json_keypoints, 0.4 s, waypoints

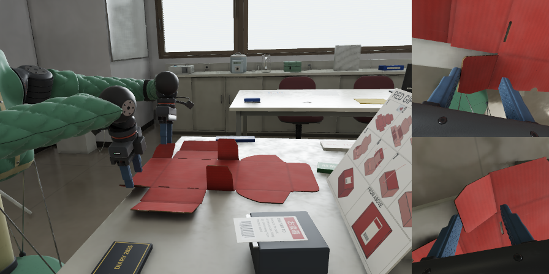R 701 -9 814, -5 24 -97, -22 94 25, 58. L 625 304 814, 6 -24 -97, 22 -94 25, 58. Base. Camera 1190 -664 1142, -37 89 -28, 92 38 -3
{"right": {"points": [707.0, -37.8, 930.7, 709.3, -45.2, 804.8, 692.4, 28.0, 824.1]}, "left": {"points": [618.2, 333.7, 930.4, 634.0, 267.7, 824.1, 616.6, 340.9, 804.5]}, "base": [0.0, 0.0, 0.000]}

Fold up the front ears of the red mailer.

{"right": {"points": [698.1, -3.5, 951.1, 694.6, 11.7, 830.0, 685.1, 53.1, 843.8]}, "left": {"points": [625.0, 300.4, 950.9, 638.7, 243.3, 843.8, 628.8, 284.9, 829.8]}, "base": [-0.1, 0.0, 0.000]}
